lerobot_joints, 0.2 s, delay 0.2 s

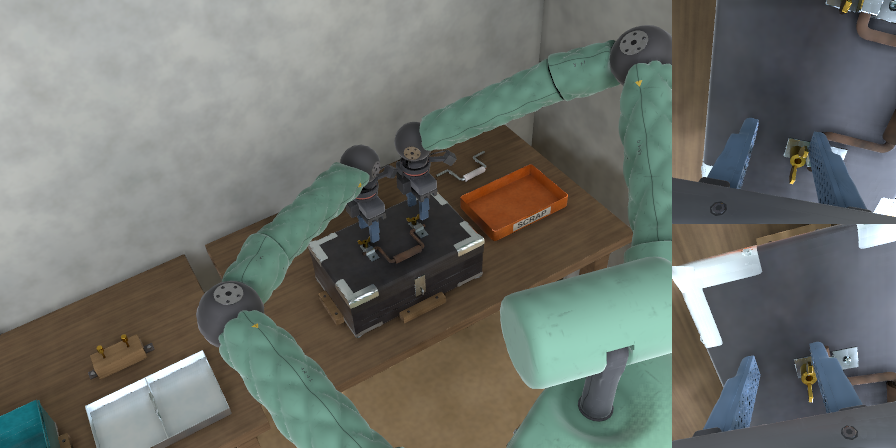R joints -54 134 36 102 110 -60 -38, 781 -373 172, 0 0 -100, -97 22 0, 45. L joints 93 2 -99 75 -85 82 149, 813 -239 172, 0 0 -100, -97 23 0, 45. Torso joints 672. Base. Camera -159 486 1413, 59 -39 -70, -64 -76 -12
{"right_j1.pos": -54.3, "right_j2.pos": 133.6, "right_j3.pos": 35.7, "right_j4.pos": 102.5, "right_j5.pos": 109.8, "right_j6.pos": -60.2, "right_j7.pos": -37.7, "right_grip.pos": 41, "left_j1.pos": 93.5, "left_j2.pos": 2.2, "left_j3.pos": -98.5, "left_j4.pos": 74.8, "left_j5.pos": -84.8, "left_j6.pos": 82.2, "left_j7.pos": 148.8, "left_grip.pos": 41, "t1.pos": 672.0, "forward.pos": 0.0, "left.pos": 0.0, "turn_left.pos": 0.0}

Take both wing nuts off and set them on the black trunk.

{"right_j1.pos": -54.3, "right_j2.pos": 133.7, "right_j3.pos": 35.7, "right_j4.pos": 102.7, "right_j5.pos": 109.8, "right_j6.pos": -60.1, "right_j7.pos": -37.5, "right_grip.pos": 41, "left_j1.pos": 93.5, "left_j2.pos": 2.3, "left_j3.pos": -98.5, "left_j4.pos": 75.0, "left_j5.pos": -84.8, "left_j6.pos": 82.2, "left_j7.pos": 148.9, "left_grip.pos": 41, "t1.pos": 672.1, "forward.pos": 0.1, "left.pos": 0.2, "turn_left.pos": 0.0}
